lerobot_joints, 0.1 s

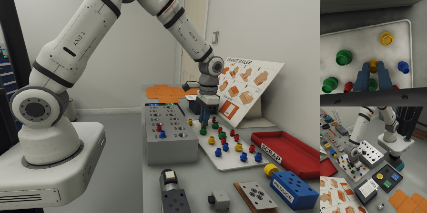R joints -14 32 101 0 47 11, 583 126 831, -1 0 -100, -3 100 0, 14. Torso joints 395. Base. Camera 350 -456 1114, 8 94 -34, 100 -8 1
{"j1.pos": -13.5, "j2.pos": 32.3, "j3.pos": 101.5, "j4.pos": 0.1, "j5.pos": 46.7, "j6.pos": 11.4, "grip.pos": 13, "t1.pos": 395.1, "forward.pos": 0.0, "left.pos": 0.0, "turn_left.pos": 0.0}

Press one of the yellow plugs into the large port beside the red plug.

{"j1.pos": -13.2, "j2.pos": 28.9, "j3.pos": 102.5, "j4.pos": 0.1, "j5.pos": 48.9, "j6.pos": 11.1, "grip.pos": 0, "t1.pos": 395.2, "forward.pos": 0.0, "left.pos": 0.0, "turn_left.pos": 0.0}
